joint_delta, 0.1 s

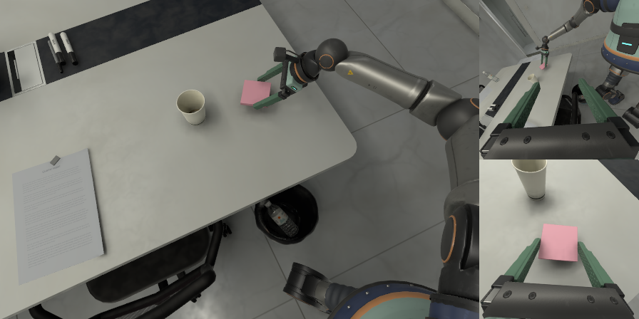R joints -18 64 23 87 -97 53 -30, 453 -555 796, 66 11 -75, 20 -98 3, 75. L joints 69 36 -39 84 -54 90 -75, 441 79 1079, -25 -88 -41, -85 40 -35, 80. Torso joints 265. Camera 314 -103 1470, 17 -34 -93, -94 -35 -4

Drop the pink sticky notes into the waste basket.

R439489551598511533473494
